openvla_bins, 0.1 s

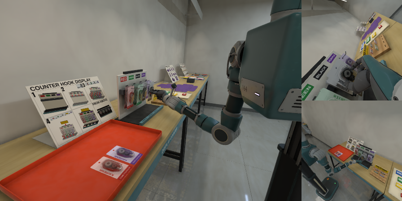R 14 -65 1060, -90 -23 37, 42 -22 88, 23, tips 16 21 124, 16 73 125, 6 45 62, -10 43 56, -22 42 51. Base. Camera 400, 2 -96 -28

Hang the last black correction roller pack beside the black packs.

127 128 129 128 128 128 21 128 128 128 128 128 128 128 128 128 128 128 128 128 128 128 128 128 128
